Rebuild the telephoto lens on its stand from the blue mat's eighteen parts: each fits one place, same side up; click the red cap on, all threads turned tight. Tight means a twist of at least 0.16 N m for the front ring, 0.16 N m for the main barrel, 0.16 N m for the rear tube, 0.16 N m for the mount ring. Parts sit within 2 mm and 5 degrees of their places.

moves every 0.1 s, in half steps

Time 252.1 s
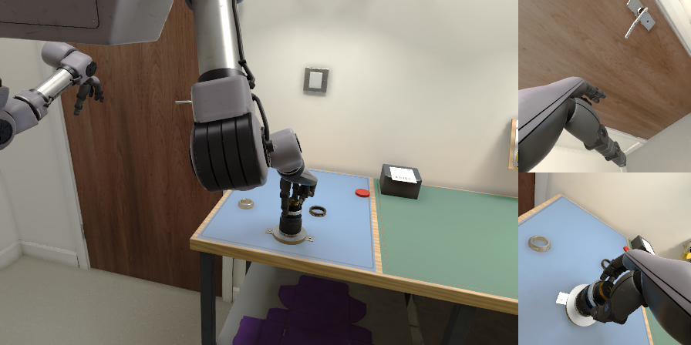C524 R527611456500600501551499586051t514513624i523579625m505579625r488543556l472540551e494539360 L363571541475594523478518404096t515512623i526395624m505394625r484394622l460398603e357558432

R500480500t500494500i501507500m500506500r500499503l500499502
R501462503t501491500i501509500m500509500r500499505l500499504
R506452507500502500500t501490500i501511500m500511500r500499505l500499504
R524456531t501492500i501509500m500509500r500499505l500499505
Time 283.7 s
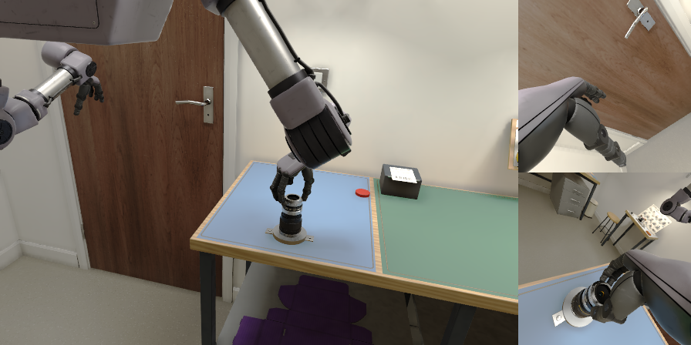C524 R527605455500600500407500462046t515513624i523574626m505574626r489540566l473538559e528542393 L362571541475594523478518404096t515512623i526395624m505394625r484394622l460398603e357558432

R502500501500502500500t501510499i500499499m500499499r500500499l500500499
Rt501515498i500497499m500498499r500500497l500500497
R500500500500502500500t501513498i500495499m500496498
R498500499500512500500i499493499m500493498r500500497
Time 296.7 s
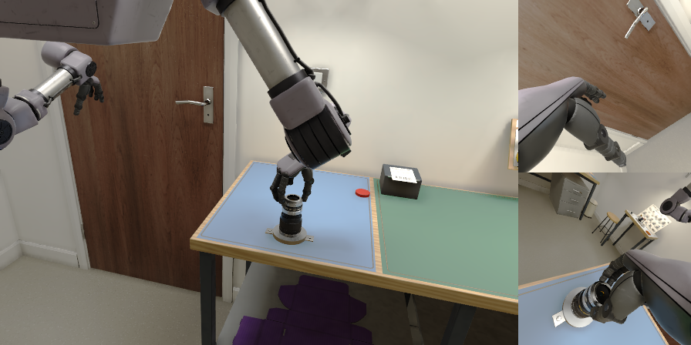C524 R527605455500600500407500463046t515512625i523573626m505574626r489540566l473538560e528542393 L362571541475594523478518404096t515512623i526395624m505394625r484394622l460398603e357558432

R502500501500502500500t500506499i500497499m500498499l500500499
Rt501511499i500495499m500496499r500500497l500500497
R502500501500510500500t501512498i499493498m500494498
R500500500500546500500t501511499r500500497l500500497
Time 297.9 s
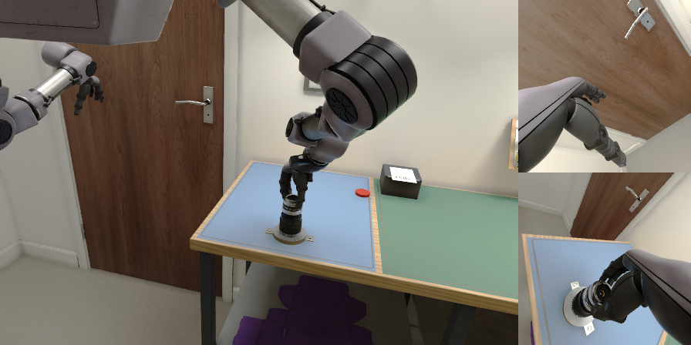C524 R528606456499600499465500594043t515515625i523573626m505574626r488541557l473539552e537516365 L363571541475594523478518404096t515512623i526395624m505394625r484394622l460398603e356558433

R500500500501596498500i499491498r500501499l500501499
R500502500501600498500
R501502498501606496500
R501500498501612496500
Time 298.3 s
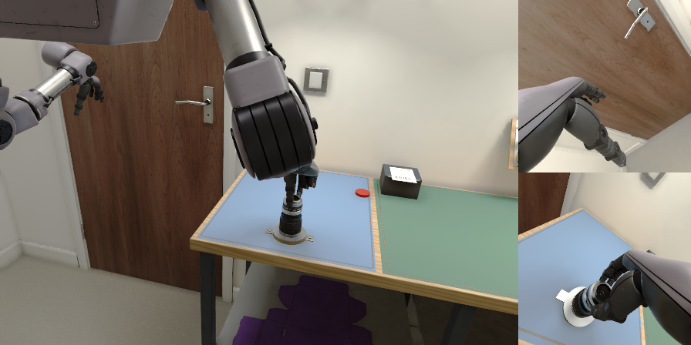C524 R528606456499600500541500591043t515515625i523573626m505574626r488542556l472540551e507532357 L363571541475594524478518404096t515512623i526395624m505394625r484394622l460398603e357558432

R501500498501614498500
R501500498499612497500
R501500498499612497500
R499500497498614499500
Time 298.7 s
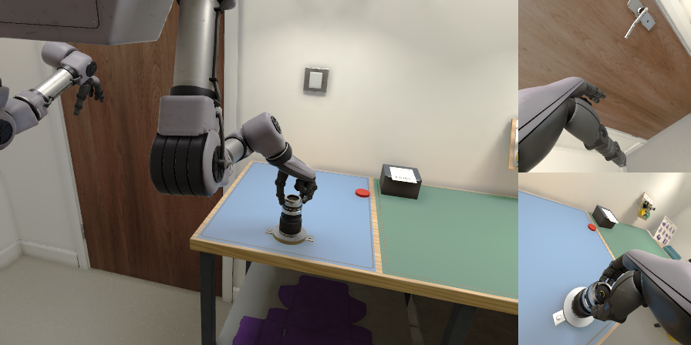C524 R528606456500600501596500529043t515515625i523573626m505574626r488542556l472540551e478548370 L363571541475594524478518404096t515512623i526395624m505394625r484394622l460398603e357558432

R499500497498612499500
R499502497498612499500
R499500497498614499500
R498500499498604499500
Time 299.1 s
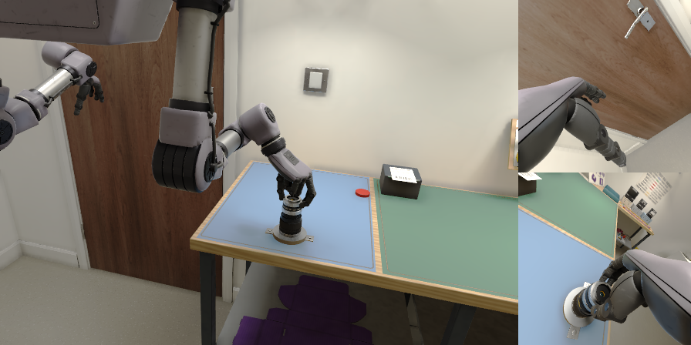C524 R529606456500600501586501449043t515515625i523573626m505574626r488542556l472540551e472557391 L363571541475594524478518404096t515512623i526395624m505394625r484394622l460398603e357558432

R496500499496560499500
R498500499496520500500
R498500499
hold
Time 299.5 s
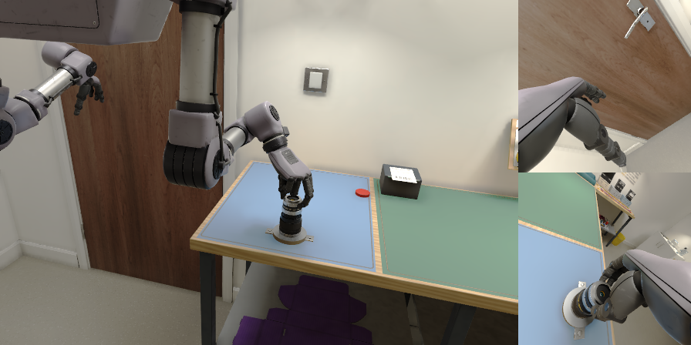C524 R528606456500600500576500435043t515515625i523573626m505574626r488542556l472540551e475559398 L363571541475594523478518404096t515512623i526395624m505394625r484394622l460398603e357558432

R498500499500500500500
Ri499493498m500493498r500501499
Rt501506499i500496499m500497499
Rt500499500i500500501m500500501r500499500
R497500501500498500500i500501500m500501500r500499501
Rt500499500
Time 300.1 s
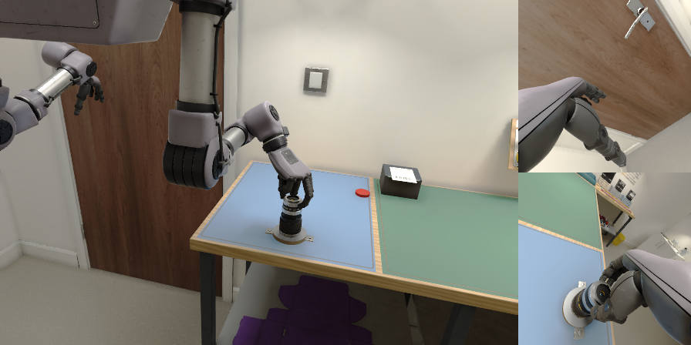C524 R528606456500600500576500435046t515513625i523574626m505575626r488542556l472540551e474559398 L363571541475594523478518404096t515512623i526395624m505394625r484394622l460398603e357558433

R498500499500472500500t500499500i500500499m500501499
R500500500500432500500t500498500i500501500m500501500
R500500500500406500500t500495500i500505500m500505500r500500501l500500501
R499500502500398500500t500497500i501508500m500506500r500499505l500499504
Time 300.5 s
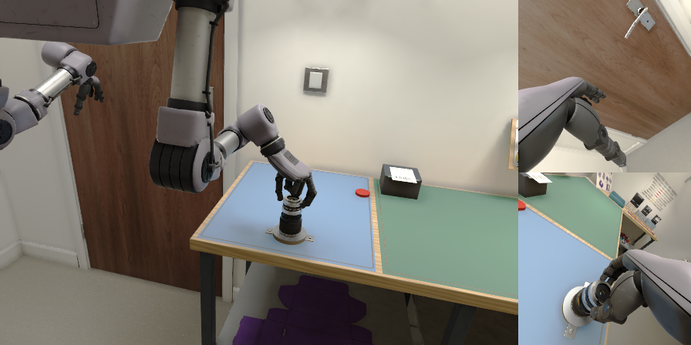C524 R528606456500600499596500473051t515511625i523577626m505577626r488542557l472540551e471556388 L362571541475594523478518404096t515512623i526395624m505394625r484394622l460398603e356558433

R499500502500396500500t500499500i501506500r500498506l500499504
R500498500502394501500t500502500i500502500r500498506l500499505
R500498500503396499500r500499505l500499504
R500498500503396499500r500500503l500499503
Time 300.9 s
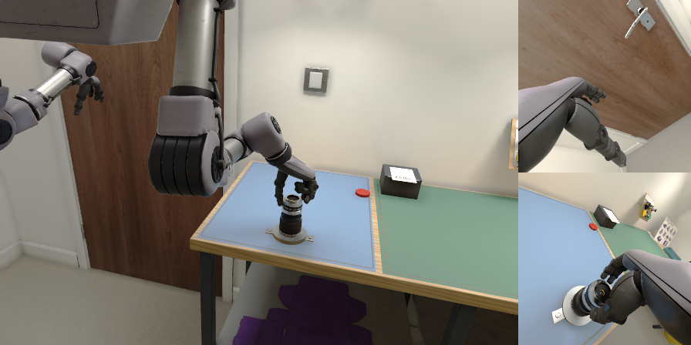C524 R528606456501600499587500550056t515511625i524582626m505582626r489540564l473538557e479547368 L363571541475594523478518404096t515512623i526395624m505394625r484394622l460398603e356558433

R497498501502398501500l500499502
R497498501501396503500
R498500499501396503500r500500501
R500498500501396503500
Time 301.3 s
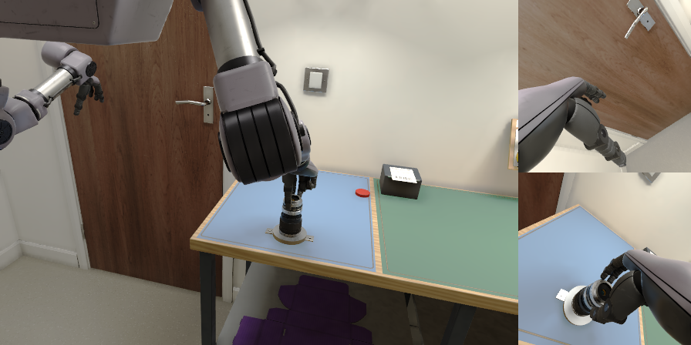C524 R527606456501600499525501597055t515512625i524582626m505582626r489540566l473537559e508532357 L363571541475594523478518404096t515512623i526395624m505394625r484394622l460398603e356558433

R500498500501400503500
R500498500501404503500
R502500501499402502500
R502498501497406501500
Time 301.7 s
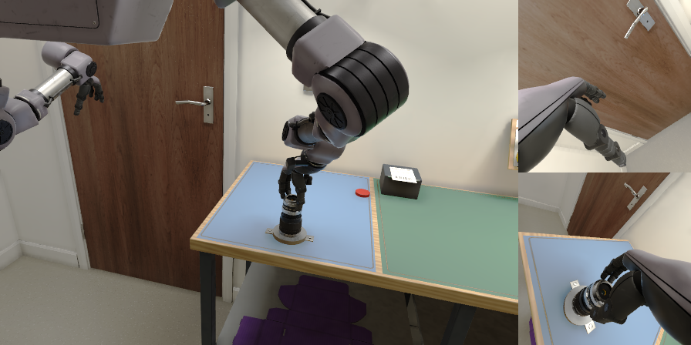C524 R528606456502600500453501588055t515512625i524582626m505582626r489540566l473537559e537517366 L363571541475594523478518404096t515512623i526395624m505394625r484394622l460398603e357558433

R500496500499406502500
R500496500499400504500
R499496502499408504500
R497496503499448504500
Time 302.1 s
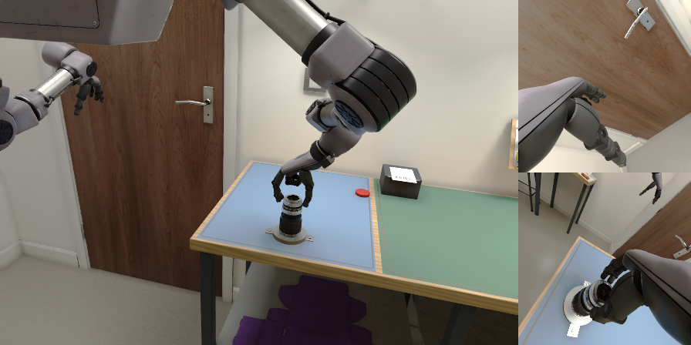C524 R528606456501600501407501536055t515512625i524582626m505582626r489540566l473537559e541522378 L363571541475594524478518404096t515512623i526395624m505394625r484394622l460398603e357558432

R500498500499484502500
R503500499
hold
Rt500502500i500498500m500497500
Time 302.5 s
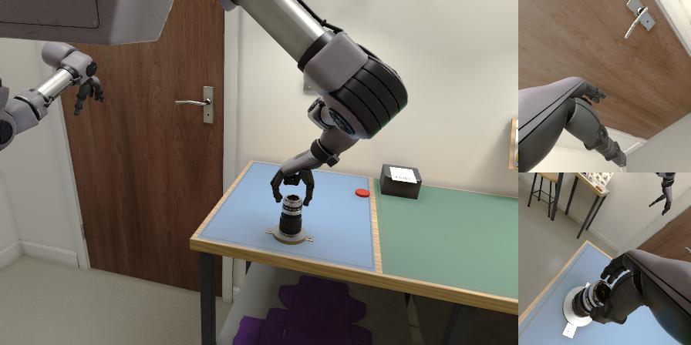C524 R527606456500600501404500529055t515512625i524582626m505582626r489540566l473537559e541524379 L363571541475594523478518404096t515512623i526395624m505394625r484394622l460398603e357558432

Rt500505500i500495500m500495500
Rm500495500
R500500500498502499500t500504500i500495500m500494500
Rt500499500i499494500m500494500
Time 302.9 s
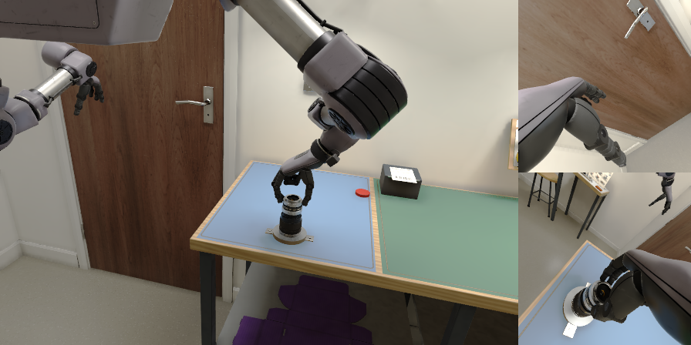C524 R528606456501600500405501530047t515515625i523577626m505577626r489540566l473537559e541524379 L363571541475594523478518404096t515512623i526395624m505394625r484394622l460398603e357558432

R498500499500502500500i499494500m500499500
Rt500502499i500499499m500498499
R503500499500502500500t501517498i500494499m500493498r500500498l500500499
R502500501t502530494i499488498m500486496r500500497l500500497
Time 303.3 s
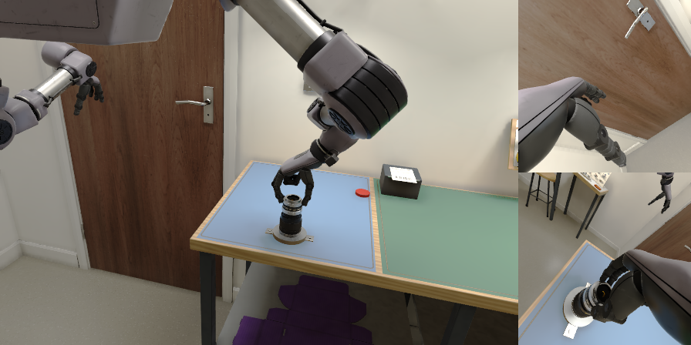C524 R527606456500600500405501531044t515515624i523574625m505575625r489540566l473537559e541523379 L362571541475594523478518404096t515512623i526395624m505394625r484394622l460398603e357558432

R500500500500502500500t503535490i499483496m500482494r500500497
R500500500500504500500r500500497l500500497
R499500502500510500500t504535489i499481495m500480493r500500497l500500498
R499500502500522500500t504535490r500500497l500500498
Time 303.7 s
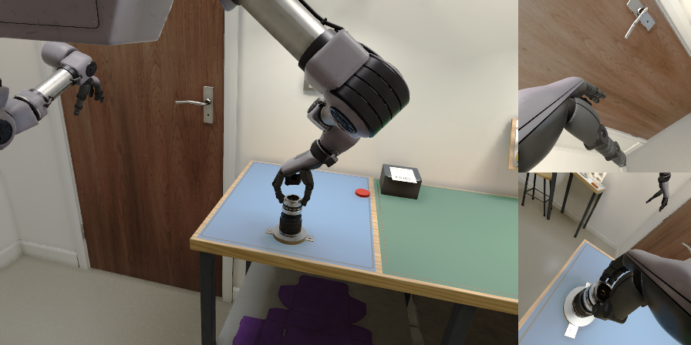C524 R527606456500600500406501535042t514517624i523573625m505574625r489540562l473537555e541523378 L363571541475594523478518404096t515512623i526395624m505394625r484394622l460398603e357558432

R499500502502538501500r500500497l500501498
R499500502502550501500
R502500501500554500500i499483496m500481494r500501497l500501498
R500500500500554500500
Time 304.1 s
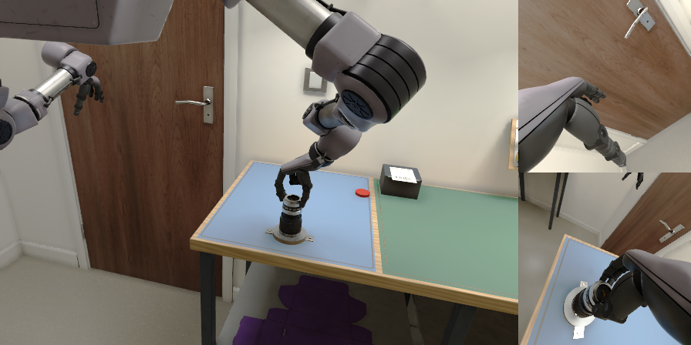C524 R527606456500600499424500565042t514517624i523573625m505574625r489540558l473538553e543515373 L362571541475594523478518404096t515512623i526395624m505394625r484394622l460398603e356558433

R502500501501554498500
R502500501501554498500r500501499l500501499
R500500500502554501500
R500500500502554501500
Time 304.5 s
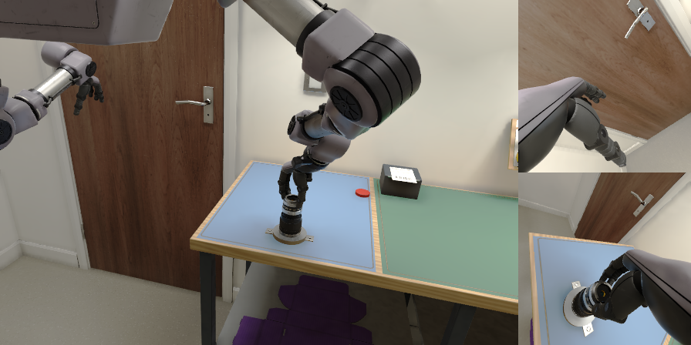C524 R527606456500600500456500590042t514517624i523573625m505574626r488541557l472539552e537516365 L362571541475594523478518404096t515512623i526395624m505394625r484394622l460398603e356558432

R500500500501554498500r500502499l500501499
R500500500501556498500
R502500501501556498500
R502500501500556500500
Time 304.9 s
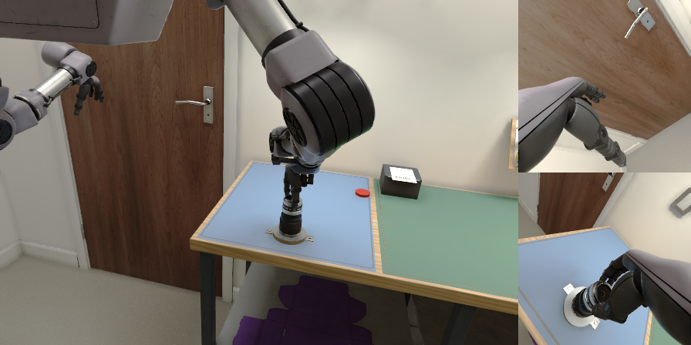C524 R527606456500600500496500600042t514517624i523573625m505574626r488543556l472540551e521525358 L363571541475594524478518404096t515512623i526395624m505394625r484394622l460398603e356558432

R502500501500556500500
R503500499501556498500
R501500498499554497500
R502500501498554499500
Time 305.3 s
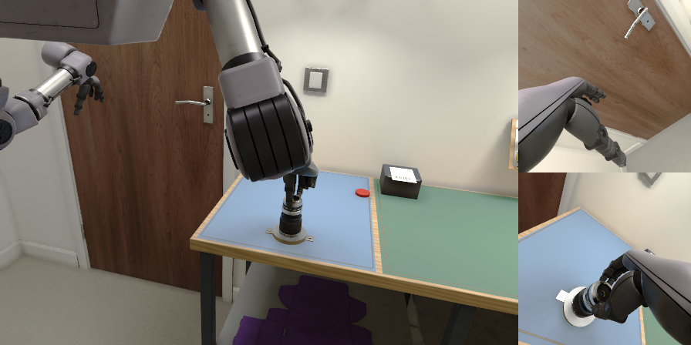C524 R528606456500600500538500593042t514517624i523573626m505574626r488543556l472540551e503534357 L362571541475594524478518404096t515512623i526395624m505394625r484394622l460398603e357558432

R503500499500556500500
R501500498501556498500t506535489i499482495
R501500498499554497500
R503500499498554499500
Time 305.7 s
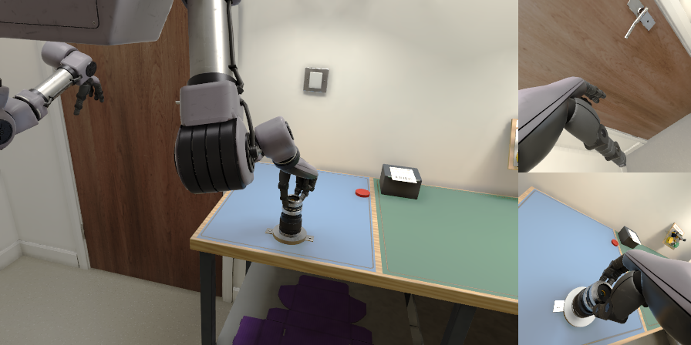C524 R528606456500600500572500570041t512517624i523573625m505574626r488543556l472540551e487542362 L362571541475594524478518404096t515512623i526395624m505394625r484394622l460398603e357558432

R503500499500556500500
R501500496500556500500
R501500498498556499500t510535489m500481493
R501500496498554499500
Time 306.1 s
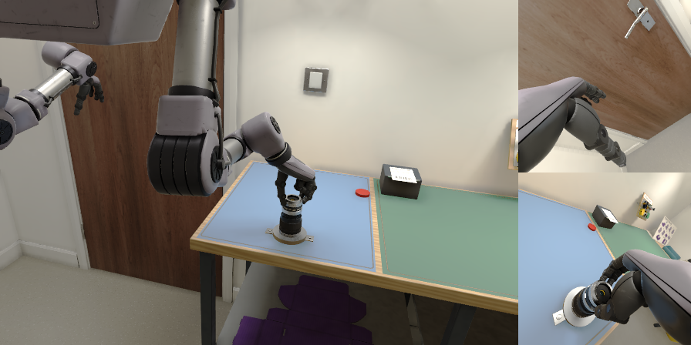C524 R528606456500600500594500535041t509517624i523574625m505573626r488543556l472540551e476549371 L363571541475594524478518404096t515512623i526395624m505394625r484394622l460398603e357558432

R499500502500546500500t513535490i498481495
R499500504500532500500
R497500507500516500500t514534490i498479495m500485495
R498500512502506501500
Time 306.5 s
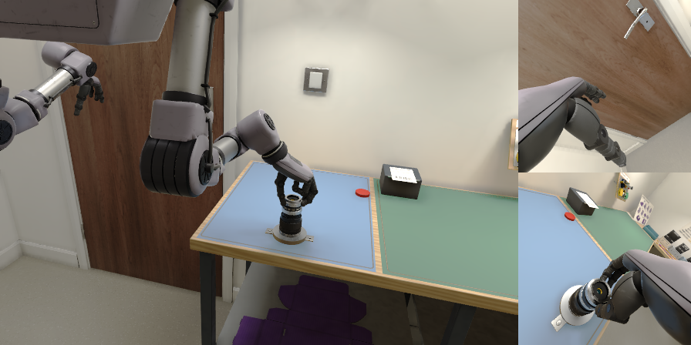C524 R528606455501600499599499511038t509519624i523574625m505570625r488543556l472540551e472551377 L363571541475594523478518404096t515512623i526395624m505394625r484394622l460398603e357558432

Rt515534490
hold
Rt511523495i499486497m500491497
R498498512502502501500t503505500i500497500m500498500
Rt500499500i500501500m500501500
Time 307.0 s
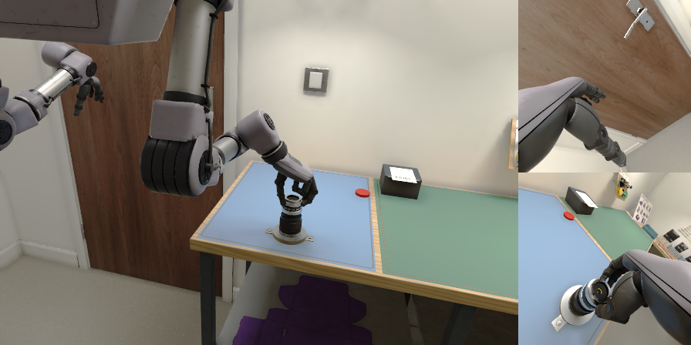C524 R528606455501600499599499511039t509518624i523575626m505571625r488543556l472540551e472551377 L363571540475594523478518404096t515512623i526395624m505394625r484394622l460398603e357558432

R498500512502502501500
R498500510502502501500t501500500i500501500
Rt501500500m500499500
R499500504500500500500t501498500i500503500m500501499
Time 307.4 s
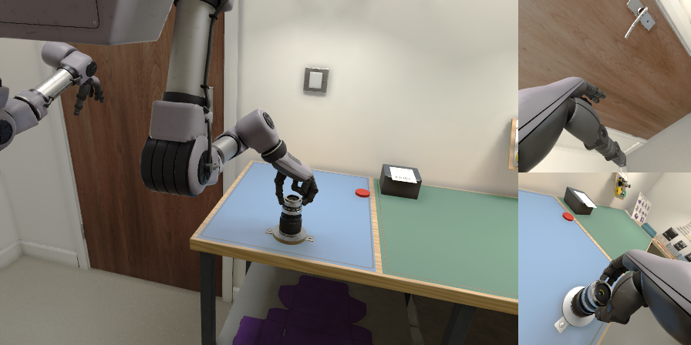C524 R528606456501600500600499509045t508515624i523576626m505574625r488543556l472540551e472552378 L363571541475594523478518404096t515512623i526395624m505394625r484394622l460398603e357558433

Rt504495500i501506500m500506499r500498504l500499503
R499496502t506492500i501509500m500510499r500499505l500499504
R500484500t505495501i501506500m500510500r500499505l500499504
R500472500i500502499m500504500r500499505l500499505
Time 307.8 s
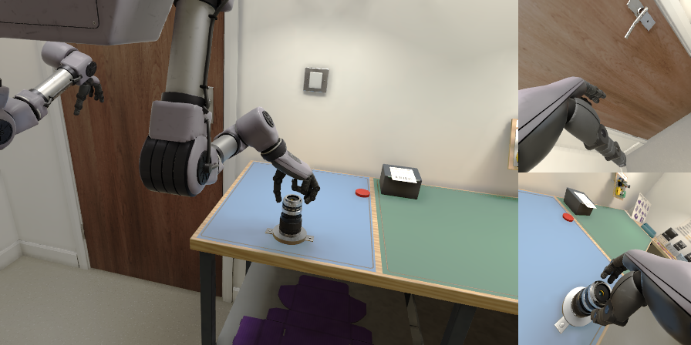C524 R528604456501600500600499508061t514509624i524585626m505584625r488542560l473539554e471552378 L363571541475594523478518404096t515512623i526395624m505394625r484394622l460398603e357558433

R500454500t501501500r500499505
R500448500i500499500r500499504l500499504
R500464500m500499501
R500480500r500499501
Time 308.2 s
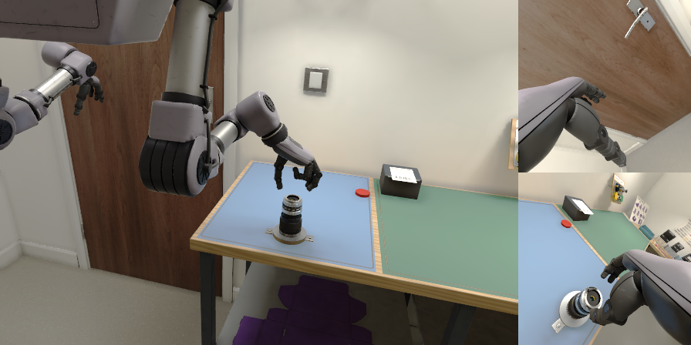C524 R528595456501600500600499509059t514510624i524584625m505584625r489541565l473538559e471552378 L363571541475594523478518404096t515512623i526395624m505394625r484394622l460398603e357558432

hold
hold
hold
B501494500
B505481500
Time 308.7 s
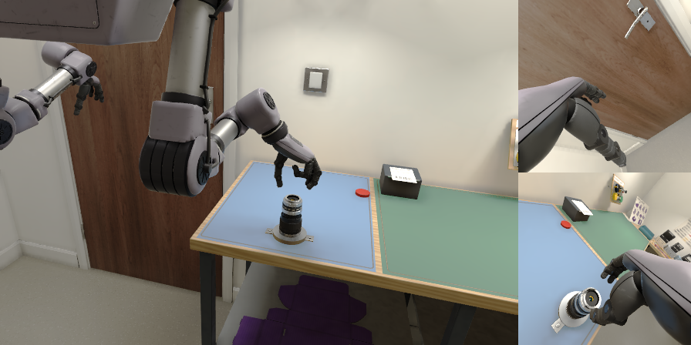C524 R528594456500600500600500509059t514510624i524584626m505584626r489540566l473538560e472552378 L363571541475594523478518404096t515512623i526395624m505394625r484394622l460398603e357558432

B508466500
B511455500
B512450500
B512453500
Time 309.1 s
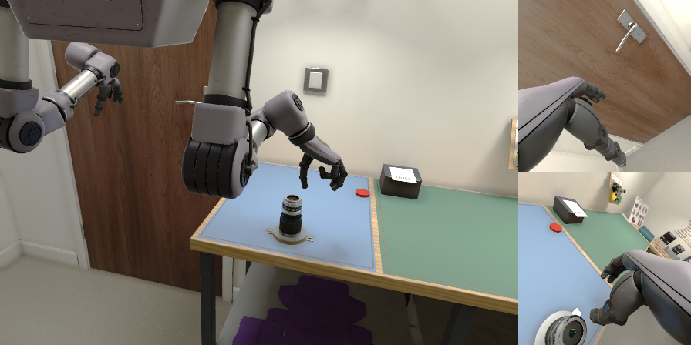C524 R547594456501600500600499509059t514510624i524584626m505584626r489540566l473538560e490552378 L382571541475594523478518404096t515512623i526395624m505394625r484394622l460398603e376558432

B509464500
B505478500
hold
hold
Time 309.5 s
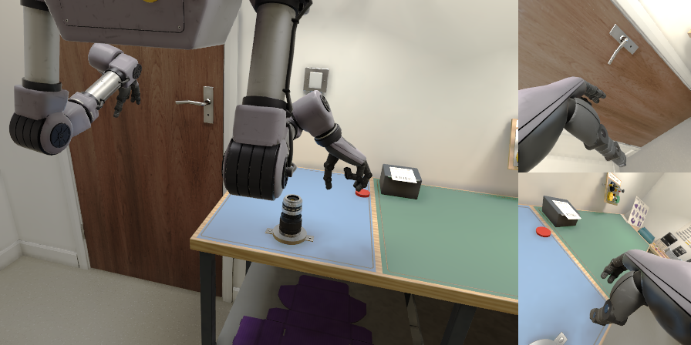C524 R559594456501600500600499509059t514510624i524584626m505584626r489540566l473538560e502552378 L394571541475594523478518404096t515512623i526395624m505394625r484394622l460398603e387558432

hold
hold
hold
hold
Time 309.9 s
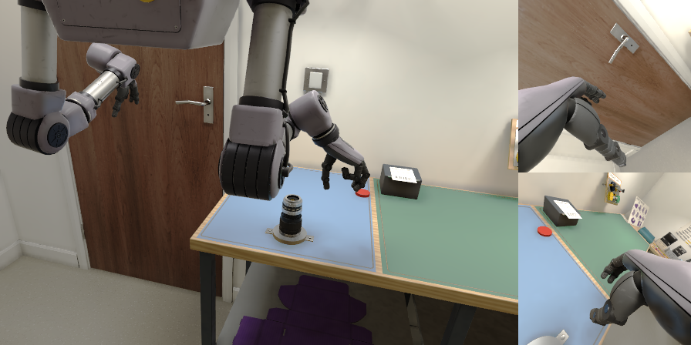C524 R558594456501600500600499509059t514510624i524584626m505584626r489540566l473538560e501552378 L392571541475594523478518404096t515512623i526395624m505394625r484394622l460398603e386558432

R505504508i500501500m500501500
R511508521500496500500t501496501i500504500m500504500
R521514540500482500500t501492501i501508500m500508500
R529522557500466500500t500493500m500507500
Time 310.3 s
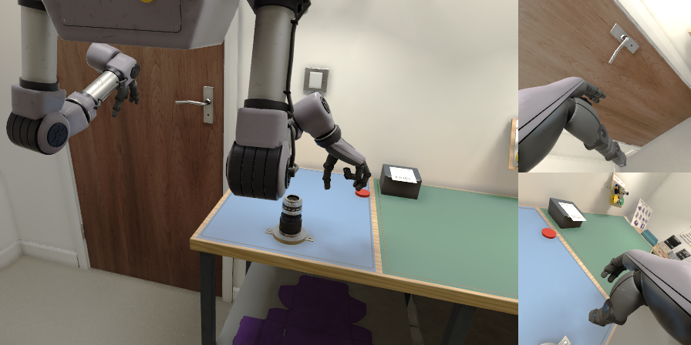C524 R560596461500600500599500515067t515506625i524588626m505588626r489540566l473538560e505554381 L392571541475594524478518404096t515512623i526395624m505394625r484394622l460398603e387558432

R542528574500454500500
R549534590500446500500
R552536598500440500500t500499500
R552536598502440501500
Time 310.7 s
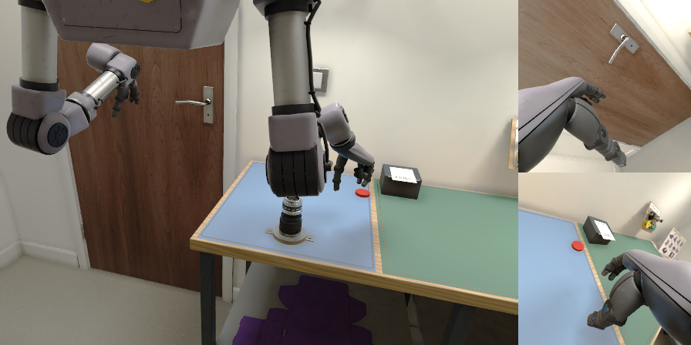C524 R571603479500600499586500552075t515502624i525592626m505592626r489540566l473538560e522556389 L393571541475594524478518404096t515512623i526395624m505394625r484394622l460398603e387558432

R554536598502440501500
R554536598502440501500
R552536598502440501500
R550536597503440499500
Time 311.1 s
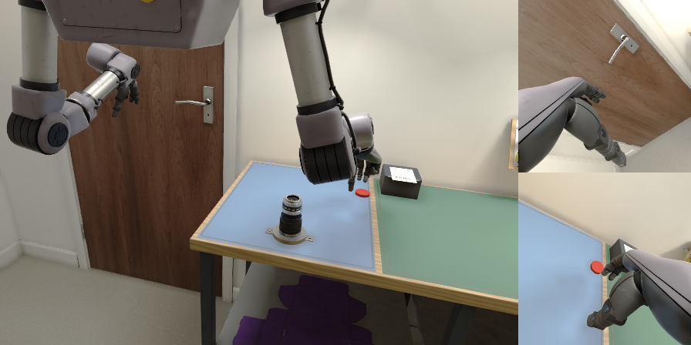C524 R582612500500600499554501584076t515501624i525592626m505592626r489540566l473538560e537555406 L393571541475594524478518404096t515512623i526395624m505394625r484394622l460398603e387558432

R552536598503440499500
R549534590502446501500
R540528574500456500500
R528524554501466498500
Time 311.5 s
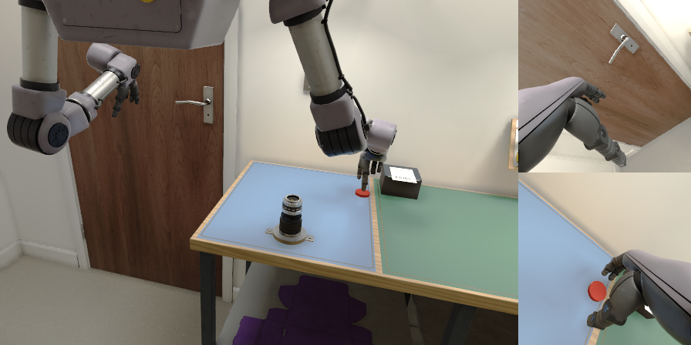C524 R593619519500600499516501599076t515501624i525592626m505592626r489540566l473538560e547550431 L393571541475594524478518404096t515512623i526395624m505394625r484394622l460398603e387558432

R516522532503480499500
R508518514502492501500
R500514504
hold
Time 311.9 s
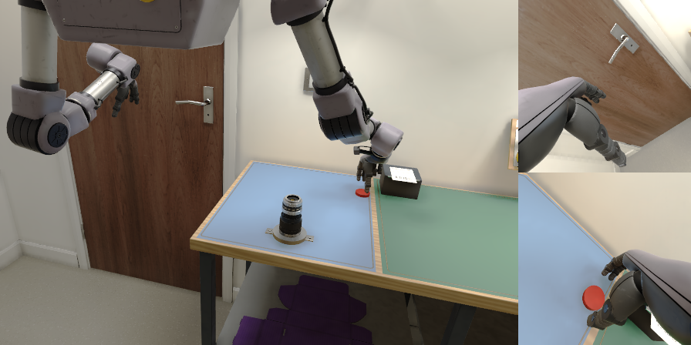C524 R595623524500600500507500600076t515501624i525592626m505592626r489540566l473538560e549546441 L393571541475594524478518404096t515512623i526395624m505394625r484394622l460398603e387558432

R499502502
hold
R500500500
hold
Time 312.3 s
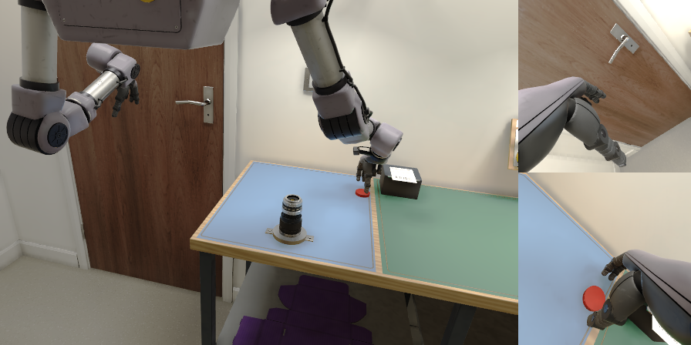C524 R595623524500600500507500600076t515501624i525592626m505592626r489540566l473538560e549546441 L393571541475594523478518404096t515512623i526395624m505394625r484394622l460398603e387558432

hold
hold
R500508500t500501500i500499500m500498500
R500516500t500504500i500496500m500495500
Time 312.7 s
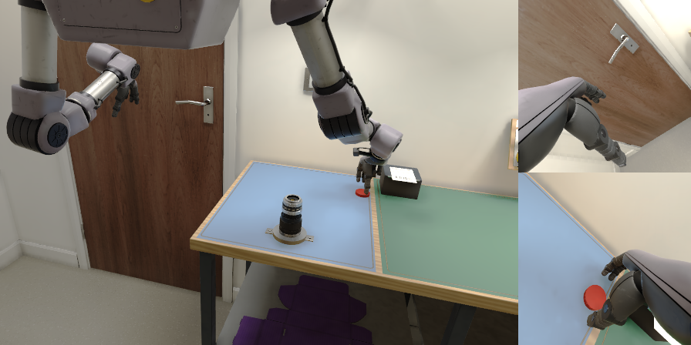C524 R595625524500600500507500600074t515502624i525591626m505591626r489540566l473538560e549545441 L393571541475594523478518404096t515512623i526395624m505394625r484394622l460398603e387558432

R499520502
R500524500t500504500i500496500m500495500
R500522500t500504500i500496500m500495500
R500516500t500504500i500496500m500495500
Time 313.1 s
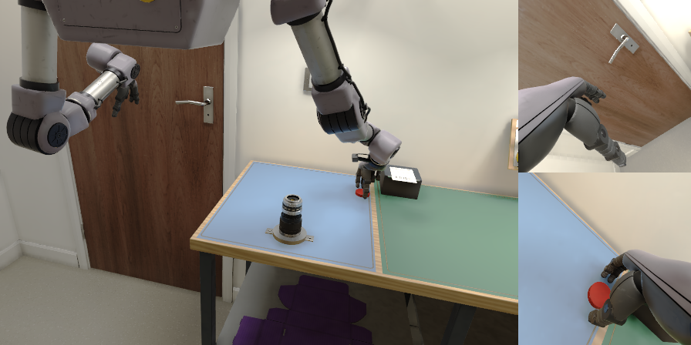C524 R595630524500600500507500600063t515507624i524586626m505584626r489540566l473538560e549544445 L393571541475594524478518404096t515512623i526395624m505394625r484394622l460398603e387558432

R500510500t500504500i500496500m500495500
Rt500504500i500495500m500495500
R501502498t500504500i500495500m500494500
Rt500504500i500495500m500494500
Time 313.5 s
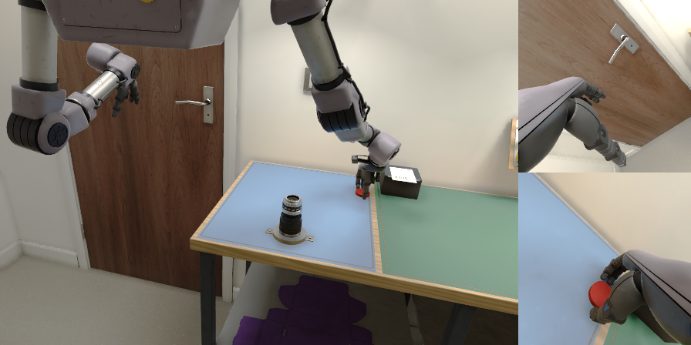C524 R595630524500600500507500600052t515511624i523580626m505578626r489540566l473538560e549543447 L393571541475594523478518404096t515512623i526395624m505394625r484394622l460398603e387558432

Rt500504500i500495500m500494500
Rt500504500i500495500m500494500
Rt500504500i500495500m500494500
Rt500499500i499495500m500499500
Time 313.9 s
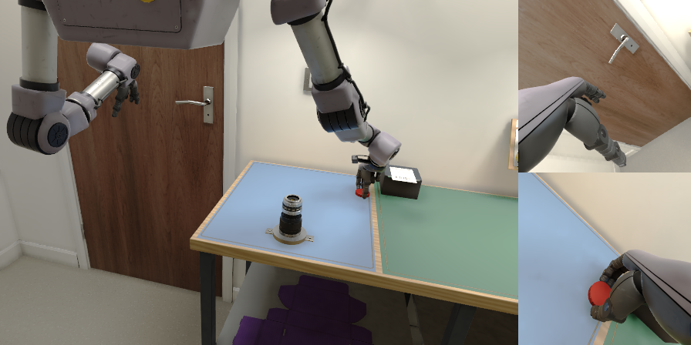C524 R595630524500600500507500600045t515514625i523574626m505574626r489540566l473538560e549543447 L393571541475594524478518404096t515512623i526395624m505394625r484394622l460398603e387558432

Rt500499500i499494500
Rt500502500i500499500m500497499
Rt501508499i500499499m500495498r500500499l500500499
R500492500t501513498i500498499m500494498r500500497l500500497
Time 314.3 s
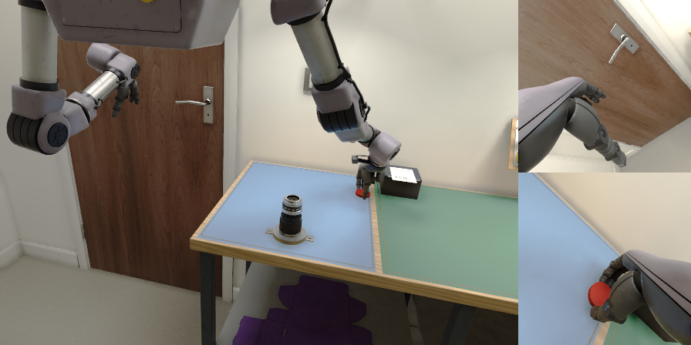C524 R595630524500600500507500600043t515514624i523573625m505572625r489540565l473538559e549543447 L393571541475594523478518404096t515512623i526395624m505394625r484394622l460398603e387558432

R496482499500498500500t501515498i500495499m500494498
R487470489500492500500t500512498r500500497l500500498
R472464472500484500500t500512499i500494499m500493499r500500497l500500498
R454464452500478500500l500500498
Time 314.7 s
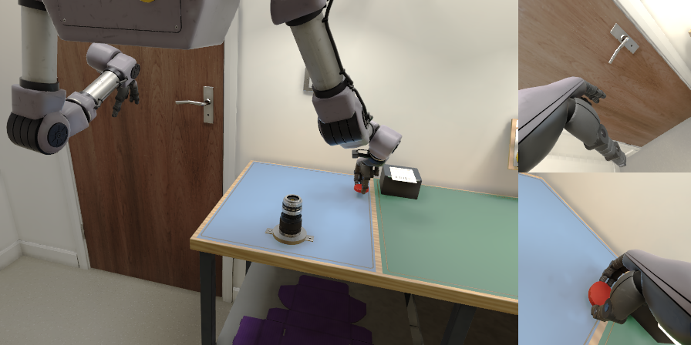C524 R591623520501600500498500600042t515515624i523573625m505573626r489540561l473538556e548547437 L393571541475594523478518404096t515512623i526395624m505394625r484394622l460398603e387558432

R437466437500472500500r500500497l500500498
R425466423500466500500
R418466419499464502500m500493498r500501497l500501498
R415464415499462502500
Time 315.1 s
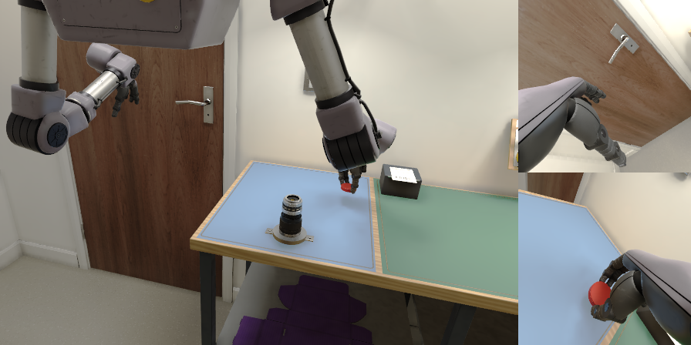C524 R574616503502600500474501596042t515515624i523572625m505573626r488541558l473539554e547551412 L393571541475594523478518404096t515512623i526395624m505394625r484394622l460398603e386558432

R413464415501462503500
R415464415501462503500t501512498r500501499l500501498
R415464415499462504500
R417464416499462504500
